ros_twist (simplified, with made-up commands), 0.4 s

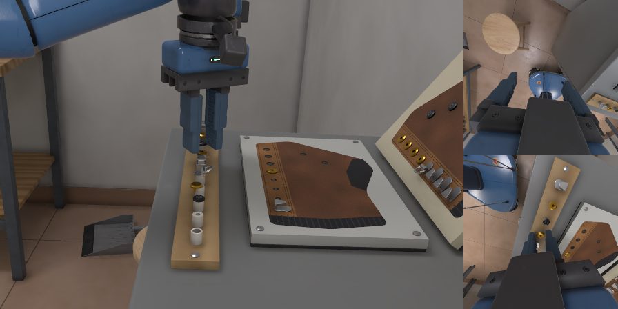R 480 -90 25, 0 0 -100, 95 30 0, 22. L 566 203 49, 0 0 -100, 0 -100 0, 94. Base. Camera 350 -703 266, 25 89 -38, 97 -24 5

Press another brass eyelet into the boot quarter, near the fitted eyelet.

right_twist: {linear: {x: 0.000, y: -0.001, z: -0.014}, angular: {x: -0.01, y: -0.01, z: 0.00}}
right_gripper: {position: 0.022}
left_twist: {linear: {x: 0.000, y: 0.000, z: 0.000}, angular: {x: 0.00, y: 0.00, z: 0.00}}
left_gripper: {position: 0.094}
cmd_vel: {linear: {x: 0.000, y: 0.000}, angular: {z: 0.000}}
